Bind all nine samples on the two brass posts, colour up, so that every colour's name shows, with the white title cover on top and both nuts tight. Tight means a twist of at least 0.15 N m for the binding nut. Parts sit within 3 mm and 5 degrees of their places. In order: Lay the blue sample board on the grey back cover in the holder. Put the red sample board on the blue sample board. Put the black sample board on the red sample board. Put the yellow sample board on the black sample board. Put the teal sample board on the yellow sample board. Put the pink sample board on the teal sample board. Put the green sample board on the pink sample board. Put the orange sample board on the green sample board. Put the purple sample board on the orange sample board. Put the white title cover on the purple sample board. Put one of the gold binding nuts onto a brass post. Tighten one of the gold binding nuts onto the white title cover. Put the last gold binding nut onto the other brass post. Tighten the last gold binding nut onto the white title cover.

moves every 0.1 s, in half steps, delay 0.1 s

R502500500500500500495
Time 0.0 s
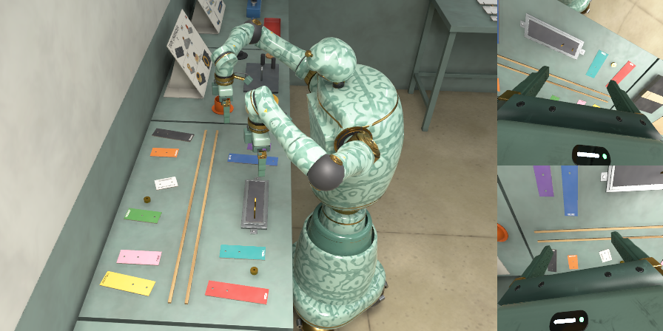C540 R483754630501600499513499401110e508704698 L511740542499600500512500401110e552701484

R509512502500502500500
R519530504500504500489
R536558505500508500500 L502498502
R551582508500510500489
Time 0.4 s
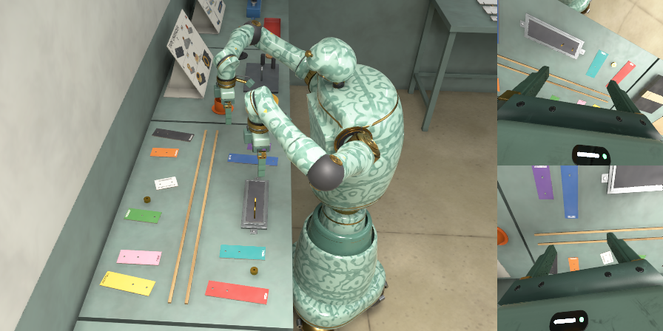C540 R487761630501600499510499400095e507708700 L511740542499600500512500401110e552701484

R559598511500512500500
R563606510500514500490
R565606510500514500500
R567604511500514500500
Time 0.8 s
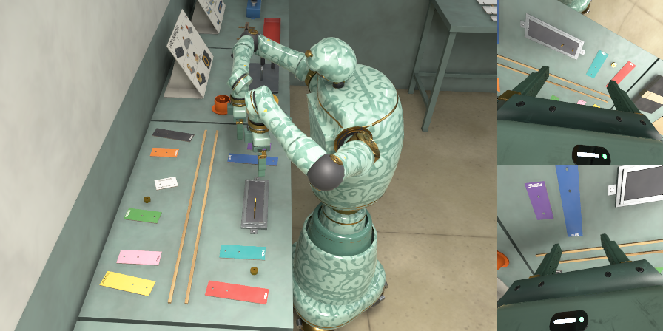C540 R500782632500600500500500400074e506720704 L511740542499600500512500401110e552701484

R574596512500516500500
R580586511500516500500
R565570510498514500500
R538554507498508500500
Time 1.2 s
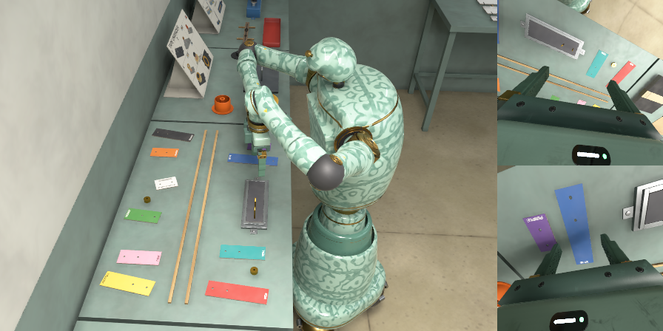C540 R515801635500600500489500401074e505732705 L511740542499600500512500401110e552701484

R517534503500504500500
hold
hold
hold
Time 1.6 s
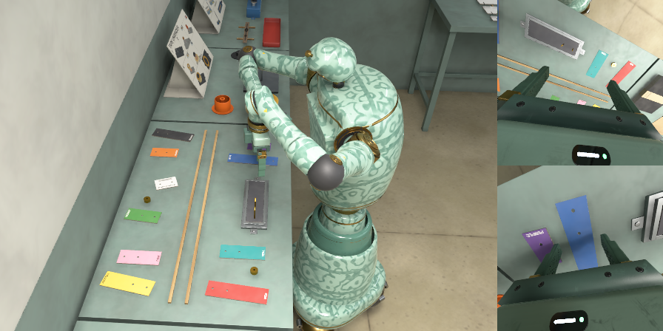C540 R517805635500600500487500401074e505735705 L511740542499600500512500401110e552701484

hold
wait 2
R500516500
R500530502498500500500
R500534502498498498500
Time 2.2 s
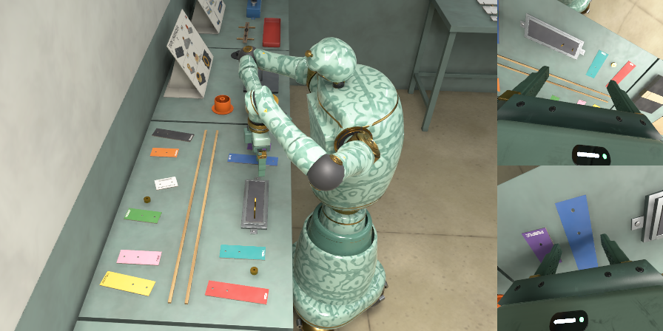C540 R517808635501600500487500401074e505737705 L512740542499600500512500401110e552701484

R500530500
R500522500
R500514500
hold
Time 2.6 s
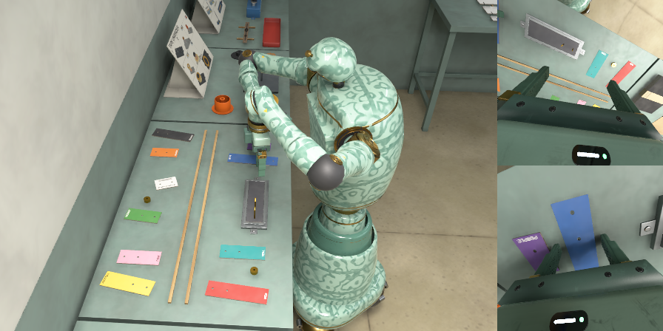C540 R516813635501600499488499401074e505740705 L511740542499600500512500401110e552701484

hold
hold
R502498500500500500460
R502498500500500500460
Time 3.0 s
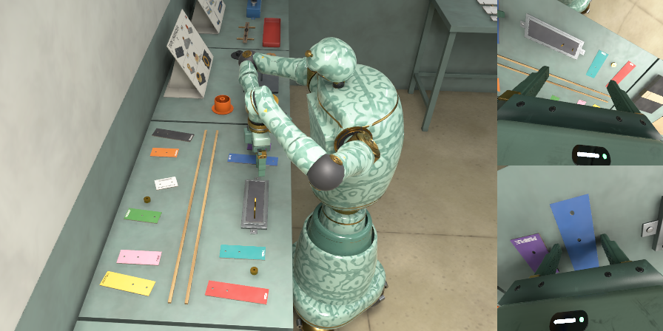C540 R516814635501600499488499401072e505740705 L511740542499600500512500401110e552701484

R500500500500500500460
R500500500500500500490
R500500500500500500490
R502500500500500500490
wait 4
R500478500
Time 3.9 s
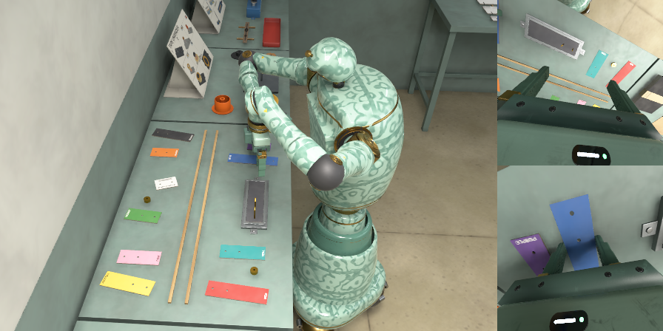C540 R517814635501600499488499401054e505740705 L511740542499600500512500401110e552701484

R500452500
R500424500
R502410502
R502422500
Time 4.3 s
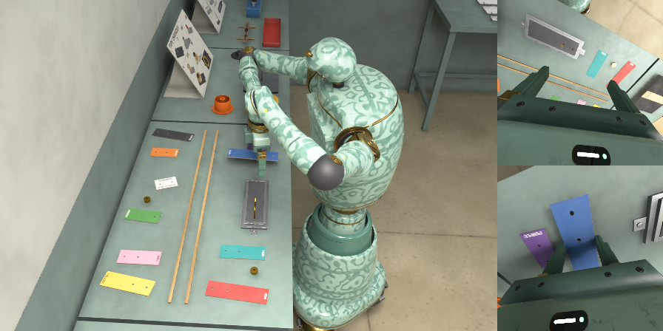C540 R516805635501600499488499401054e506735706 L511740542499600500512500401110e552701484

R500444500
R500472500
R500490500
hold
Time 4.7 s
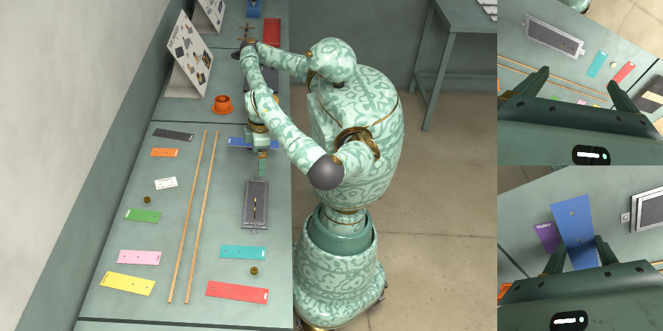C540 R516793635501600499488499401054e506727707 L511740542499600500512500401110e552701484

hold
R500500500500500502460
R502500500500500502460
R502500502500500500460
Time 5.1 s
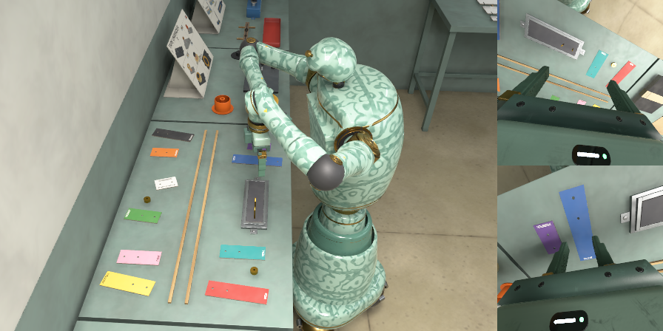C540 R516793635501600499488499401026e506727707 L511740542499600500512500401110e552701484

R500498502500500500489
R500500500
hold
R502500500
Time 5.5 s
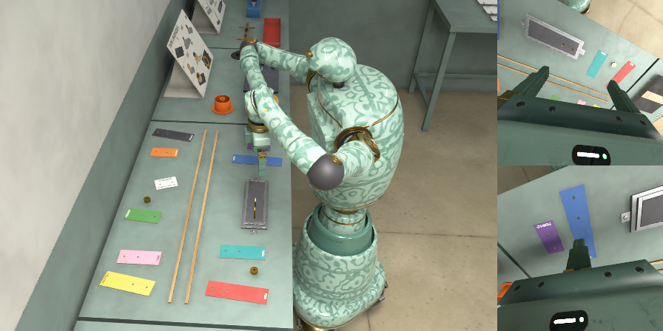C540 R516793635501600499488499401000e506727707 L511740542499600500512500401110e552701484

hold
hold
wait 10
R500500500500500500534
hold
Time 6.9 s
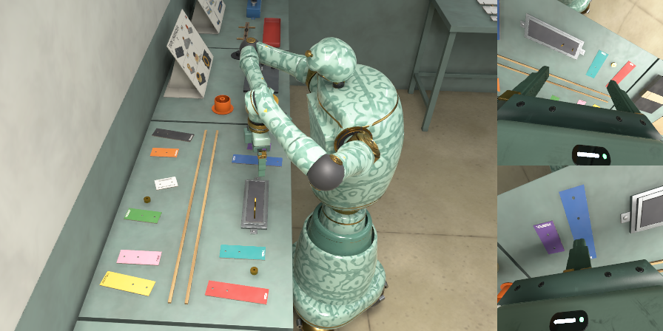C540 R516793635501600499488499401013e506727707 L511740542499600500512500401110e552701484

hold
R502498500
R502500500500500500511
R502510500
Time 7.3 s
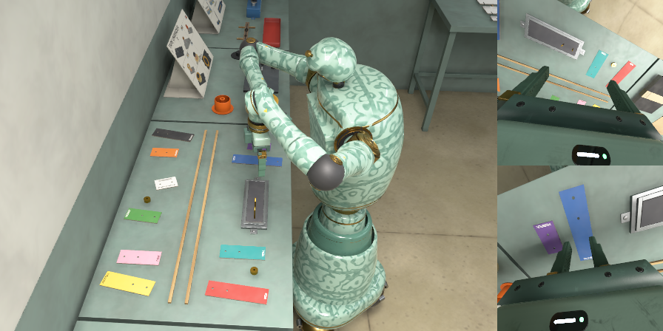C540 R516793635501600499488499401045e506727707 L511740542499600500512500401110e552701484

R504524499500500500519
R504540499
R504552497498498500509
R504548497
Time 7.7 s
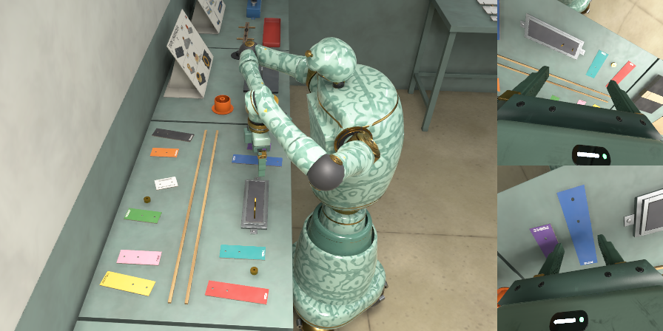C540 R517799635501600499488499401073e506730706 L511740542499600500512500401110e552701484

R506536499
R504518499
R502506500
hold
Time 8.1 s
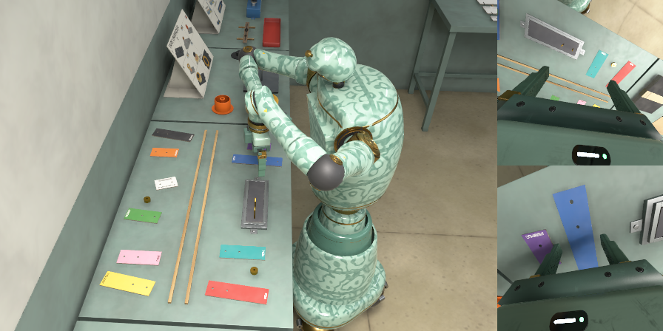C540 R518806635501600498489499401073e505735705 L511740542499600500512500401110e552701484

hold
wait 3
R500514500
R500528500
R500534500502500498500
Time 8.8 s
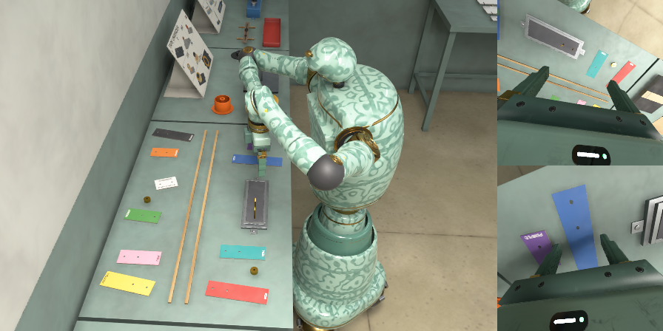C540 R518809635501600498489499401073e505737705 L511740542499600500512500401110e552701484

R500528500
R500520500
R500512500
hold
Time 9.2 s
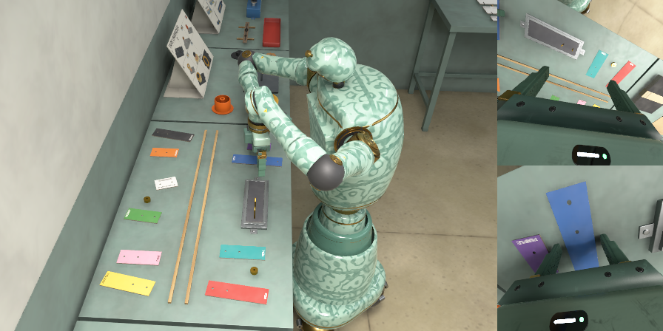C540 R517814635502600499489499401073e505740704 L511740542499600500512500401110e552701484

hold
hold
R500500500500500500460
R500500500500500500460
R502500500500500500460
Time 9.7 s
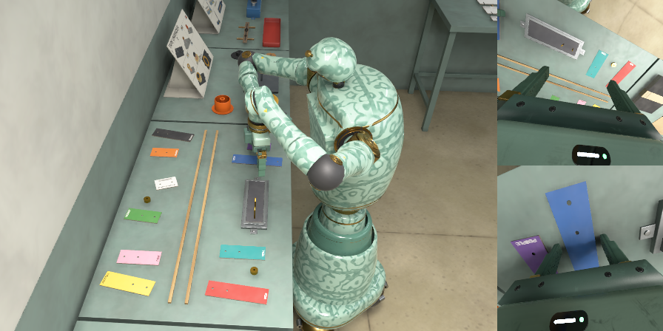C540 R517814635502600499489499401055e505740704 L511740542499600500512500401110e552701484

R502498500500500502490
R502498500500500500490
R500500500500500500490
hold
